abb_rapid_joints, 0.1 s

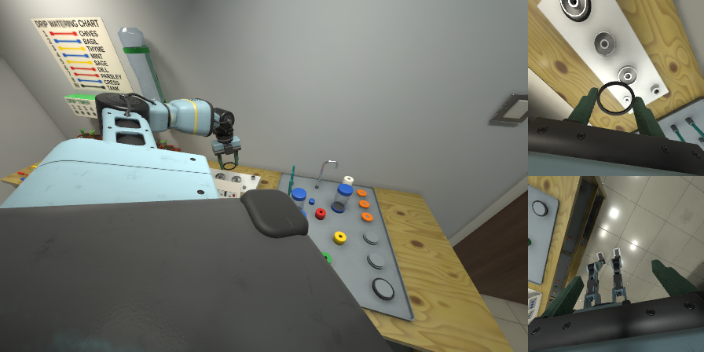R joints 106 39 -56 131 -71 115 -85, 325 -168 348, 0 0 -100, 0 -100 0, 110. L joints 85 107 -86 83 -79 72 -114, 235 728 148, 0 -1 -100, 100 2 0, 57. Torso joints 460. Base. Head 66 39. Camera 115 78 607, 32 71 -63, 91 -41 0
T_ROB_R: MoveAbsJ [105.9,39.2,-56.1,130.6,-71.1,115.3,-85.2], vmax, fine, tool0;
T_ROB_R: g_MoveTo 110.0;
T_ROB_L: MoveAbsJ [85.2,107.2,-86.1,83.2,-79.4,71.7,-114.4], vmax, fine, tool0;
T_ROB_L: g_MoveTo 57.1;
Set_torso [459.6];
Set_base [0.0,0.0,0.0];
Set_head [66.0,39.3];

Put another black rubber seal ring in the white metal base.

T_ROB_R: MoveAbsJ [105.9,39.2,-56.2,130.5,-71.1,115.3,-85.3], vmax, fine, tool0;
T_ROB_L: MoveAbsJ [84.1,104.9,-90.7,72.8,-75.1,68.4,-123.0], vmax, fine, tool0;
T_ROB_L: g_MoveTo 52.5;
